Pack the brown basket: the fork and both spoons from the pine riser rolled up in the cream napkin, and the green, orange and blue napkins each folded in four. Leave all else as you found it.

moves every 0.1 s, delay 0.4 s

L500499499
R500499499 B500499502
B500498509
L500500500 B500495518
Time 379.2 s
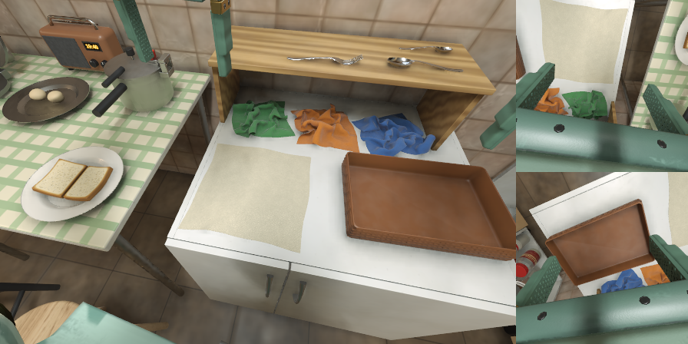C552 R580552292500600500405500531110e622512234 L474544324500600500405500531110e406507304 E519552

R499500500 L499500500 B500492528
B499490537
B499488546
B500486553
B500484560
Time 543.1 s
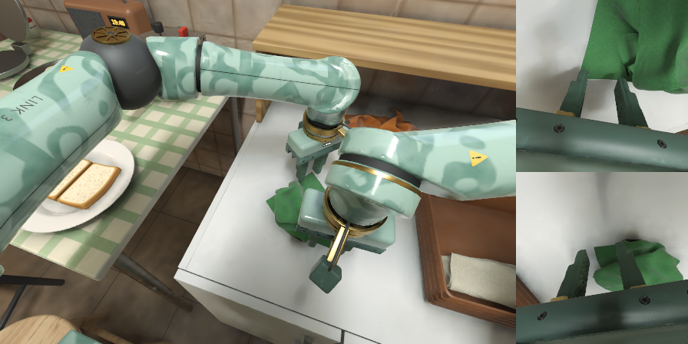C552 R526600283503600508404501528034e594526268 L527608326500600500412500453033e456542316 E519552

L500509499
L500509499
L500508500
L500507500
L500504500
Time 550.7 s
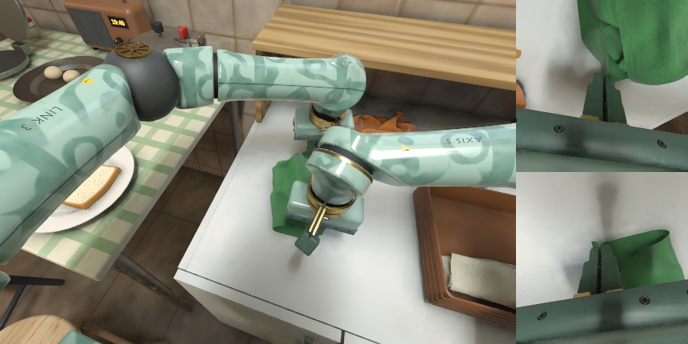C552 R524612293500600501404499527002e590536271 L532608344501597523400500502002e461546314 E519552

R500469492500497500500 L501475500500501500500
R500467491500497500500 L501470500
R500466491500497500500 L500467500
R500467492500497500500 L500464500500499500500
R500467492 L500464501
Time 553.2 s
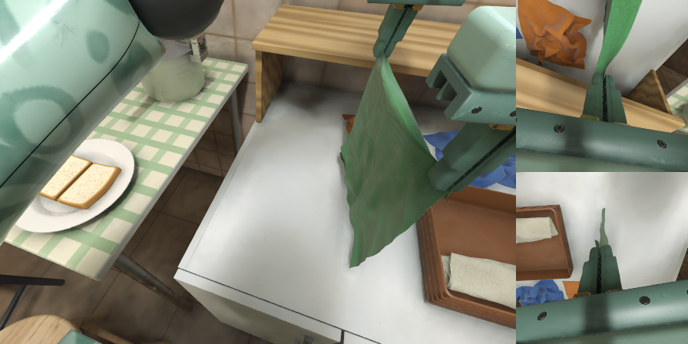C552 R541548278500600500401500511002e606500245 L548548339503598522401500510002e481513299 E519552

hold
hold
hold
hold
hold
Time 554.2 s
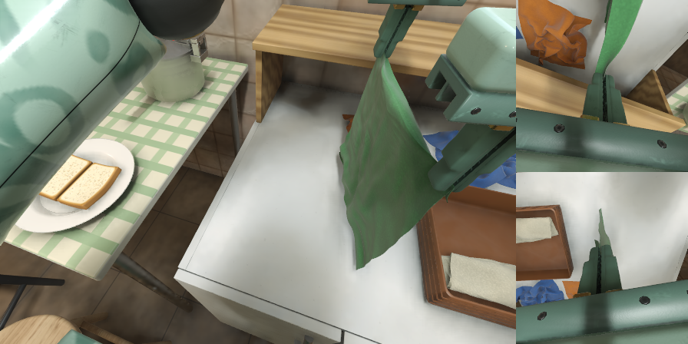C552 R541548278500600500401500511002e606500245 L548548339503598522401500510002e482513299 E519552

hold
hold
hold
hold
hold
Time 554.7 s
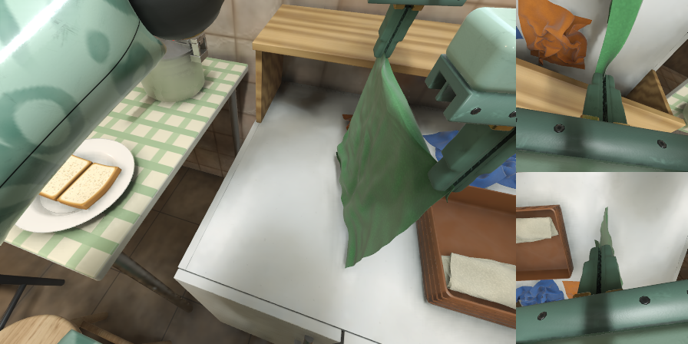C552 R541548278500600500401500511002e606500245 L548548339503598522401500510002e482513299 E519552

hold
hold
hold
hold
hold
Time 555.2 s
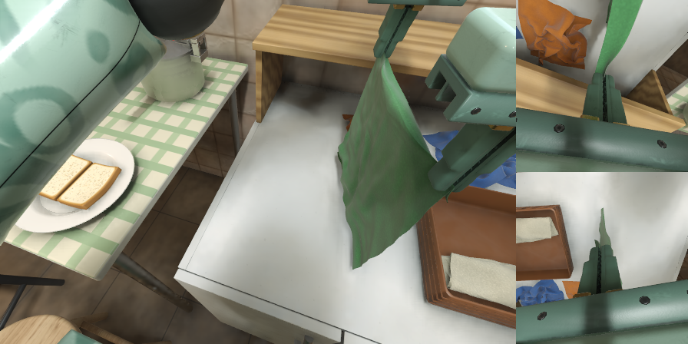C552 R541548278500600500401500511002e606500245 L548548339503598522401500510002e482513299 E519552

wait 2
R499500500 L499500500
R495504500 L495504500
R491508501 L490508501
R485513502 L485513502
R481516502 L481516502
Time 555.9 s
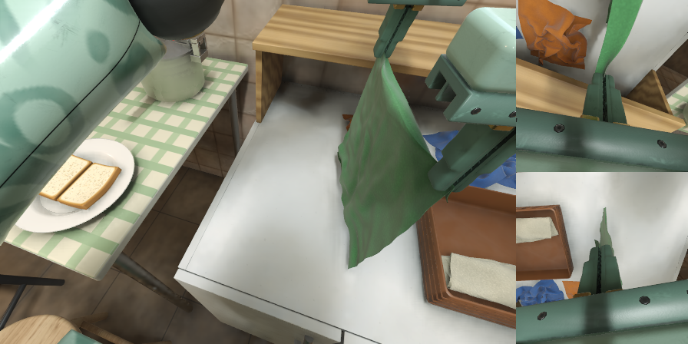C552 R541548278500600500401500511002e606500245 L548548339503598522401500510002e482513299 E519552

R479518501 L479518502
R478518502 L478518502
R478518502 L478519501
R479518502 L478519502
R478518502 L478518502
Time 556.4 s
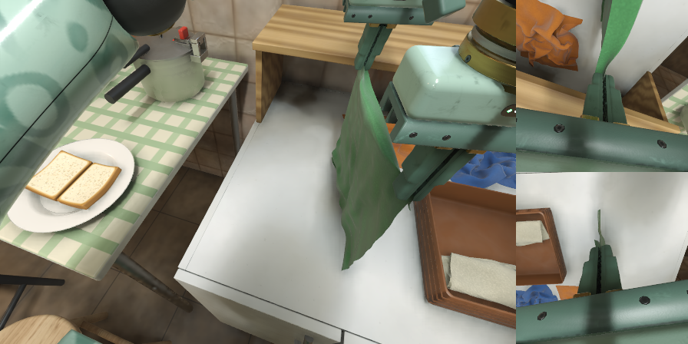C552 R534554279500600500401500511002e602501250 L541554340503597522401500510002e473515305 E519552

R478518502 L478517501
R478517502 L478517501
R479518502 L478518502
R479518502 L479519502
R479518501 L479518502
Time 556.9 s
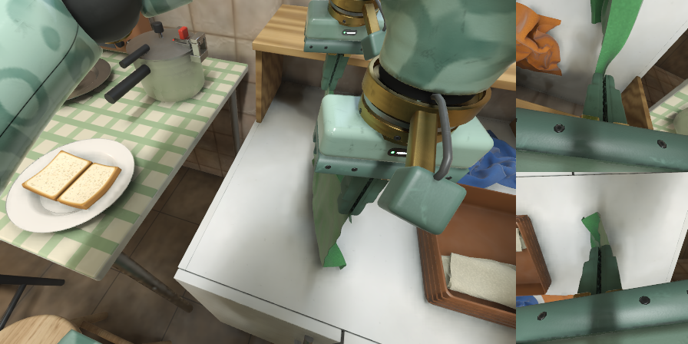C552 R523564280500600500401500511002e594505260 L529564342503597522401500510002e459519312 E519552

R479518502 L479518501
R479519502 L478518502
R480518502 L479519502
R480518502501499500500 L480519501
R480518501 L480518501
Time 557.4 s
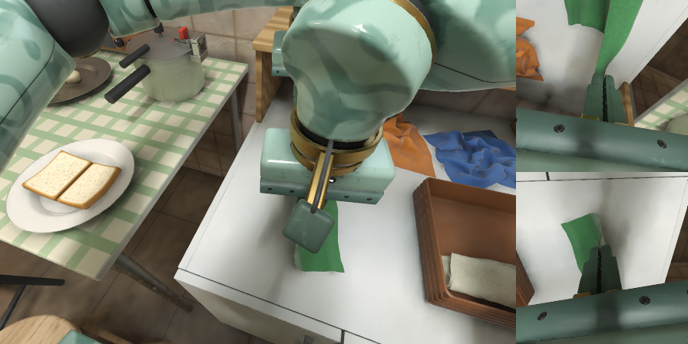C552 R512574282500600500401500511002e584510268 L518574343503597522401501510002e446525316 E519552

R481518501 L481517502
R485514501 L484513501
R490509501 L489509500
R495504500 L495504499
hold
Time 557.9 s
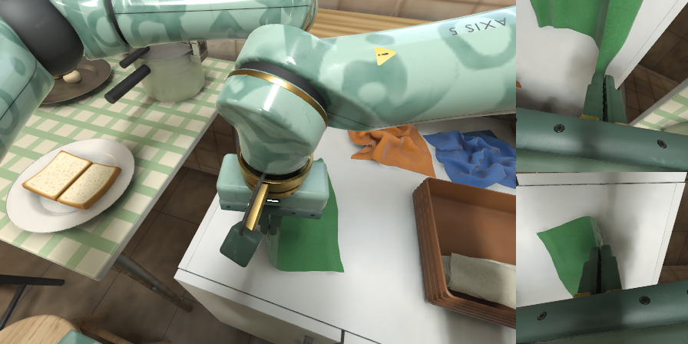C552 R501584283500600500401500510002e573516274 L507584344503597522401501510002e435531317 E519552

hold
L500499500
hold
hold
hold
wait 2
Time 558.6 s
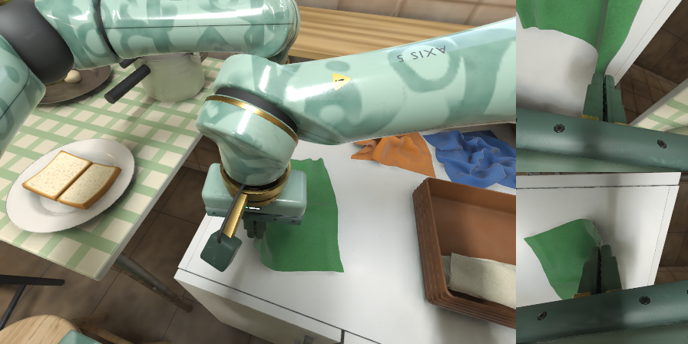C552 R497588283500600500401500510002e568519276 L504588344503598522401500510002e430534317 E519552

R506500498 L504500498501499500500
R513500496 L508500497501498501500
R521501495500499500500 L513501495500497501500
R525503494 L517503494500496500500
R526505494 L519505494
R526507495 L520507494500498500500
R524510496 L520510495
R523513497 L521513496
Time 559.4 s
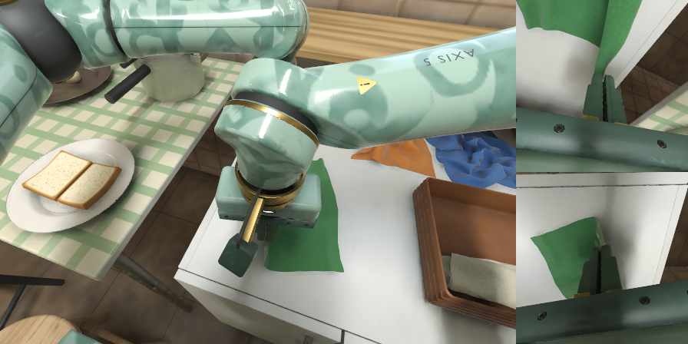C552 R502588282500600501400500510002e573519275 L507588343501597523400499508002e434533317 E519552

R521515497 L521515498499500499500
R520516498 L521516499498500499500
R518516498 L519516499498500500500
R516516498 L517516499498500500500
R515517498 L515517498498500500500
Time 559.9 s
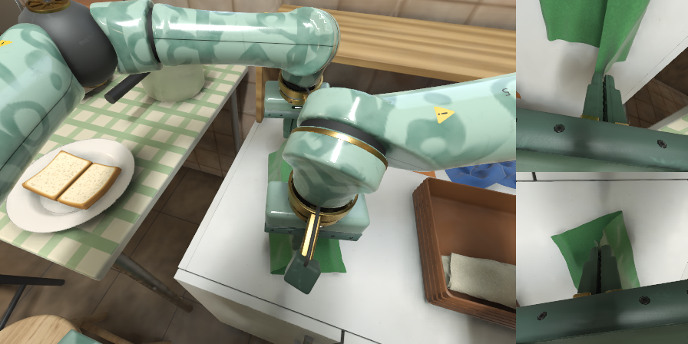C552 R515593280500600501400500509002e586521271 L517593341500597522400499504002e445535317 E519552

R513517499 L513517499498500500500
R511515499499499500500 L511515499498500500500
R510513498 L509513499498500500500
R508512499 L507512499498500500500
R506512499 L506511499
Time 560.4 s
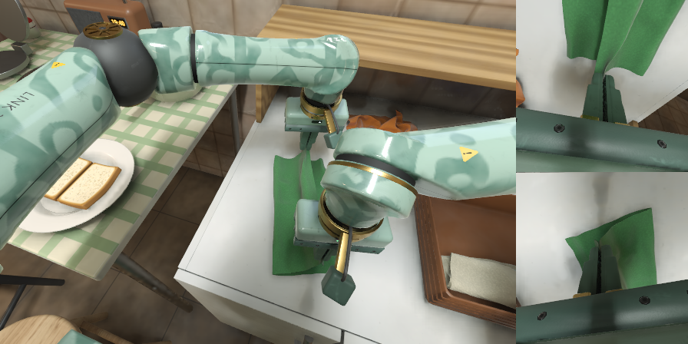C552 R525602280500600501400500509002e594526268 L527602341500598518400500504002e455542316 E519552

R503510499 L503510500499500499500
R500509499 L500509501
R498508500 L498507503500500500500
R497507500 L497507504
R496506499 L496506505
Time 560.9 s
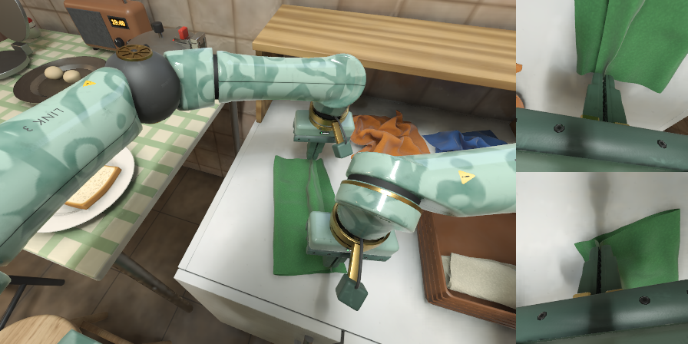C552 R530610280500600500400500508002e597530266 L532610340500599514400499504002e462547314 E519552

R496505499 L496504505
R497503499 L497501504
L498501502
hold
hold
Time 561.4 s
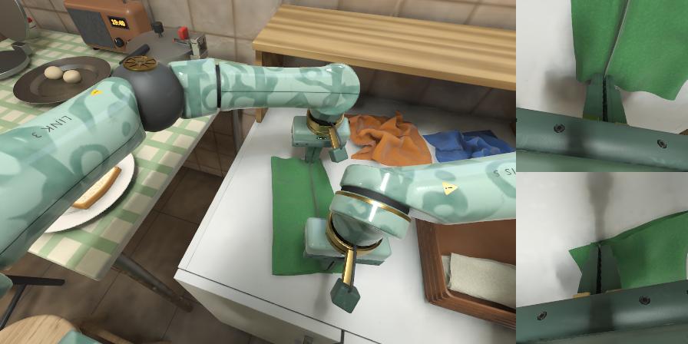C552 R529614280500600500400500508002e596533268 L531614342500599513400500504002e462550314 E519552

R505500497500500500530 L504501502501500500528
R510500497 L508501501
R510500498 L509501500
R507500498 L506501499
L503501499
hold
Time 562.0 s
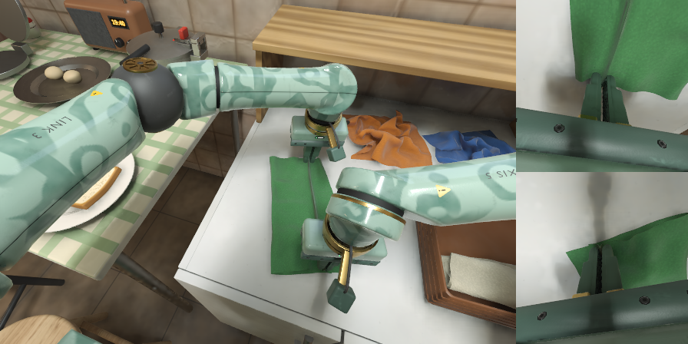C552 R529615280500600501400500508016e596533268 L531615343501599513400500504019e462550314 E519552

R500500500
hold
hold
R500495500499501500504 L500495500500500500506
R501489500499503500500 L499487499500501500500
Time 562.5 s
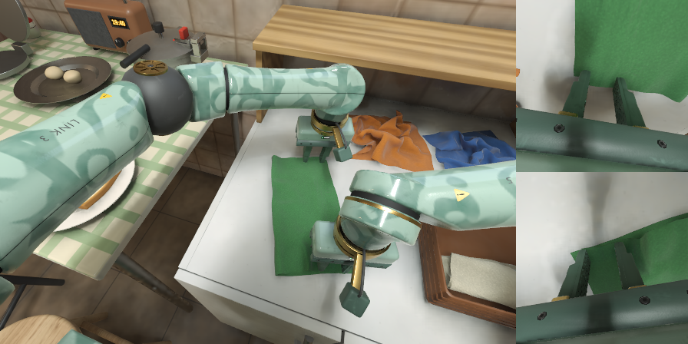C552 R532615279500600501400500508032e599533266 L534615343501599514400500504030e465550313 E519552

R501483500500506500500 L496478497500504500500
R501482500500509500500e505495495 L492474493501507500500
R501486501499513500500 L486479490501510500500
R502493501498516500500 L481484487501513500500
R501496501498517500500 L478489485502516500500
R501497501499517501500 L477491484502517499500
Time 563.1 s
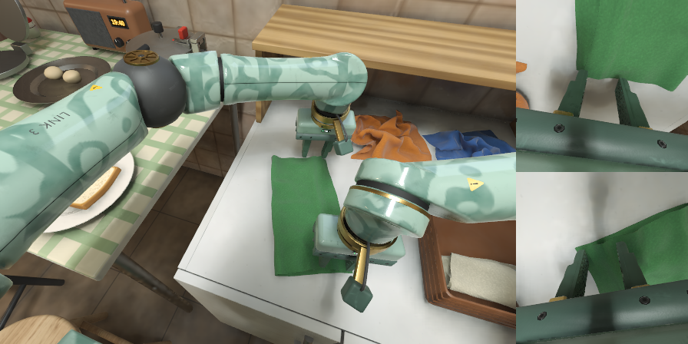C552 R532610279500600500401500515036e599530265 L533608342501599514400500508036e463548313 E519552

R501497500499518501500 L477492483502517499500
R501498500499518500500 L478494483502517499500
R501499501499517500500 L479495482502518499500
R501499501499516500500 L480496481503518499500
R501499501499516500500 L482497480502517499500
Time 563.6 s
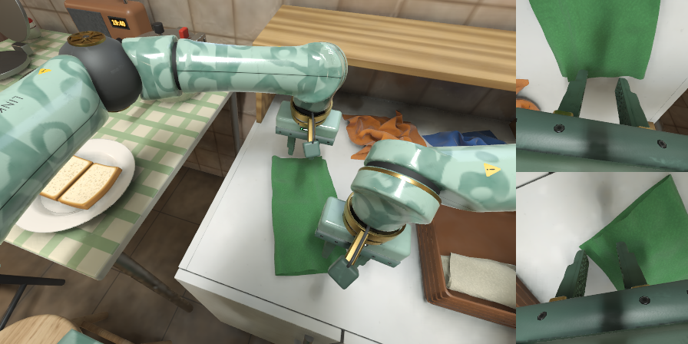C552 R533607280498600497410500543036e602531264 L522602335507598517406501533036e448544317 E519552

R501499501499517501500 L485498479502517499500
R501499501499516501500 L488499477501517499500
R501499501499516500500 L491500476501517499500e484509497
R500500501500516500500 L492500475501517499500
R499500501500515501500 L493501474501517498500
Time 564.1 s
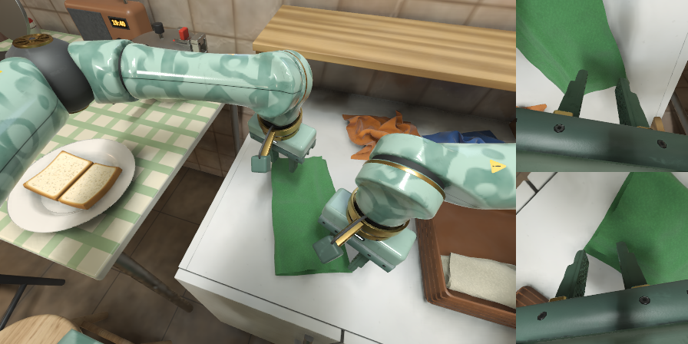C552 R534607281497600496427501569036e603534263 L512600325515597518421500561036e432545317 E519552

R500500501500515502500 L494501474501517497500
R500500501499515502500 L494502473501517496500
R500501501499515502500 L494502472502517496500
R500501501499515502500 L494503472502516496500
R500501501500514502500 L496504472502516496500
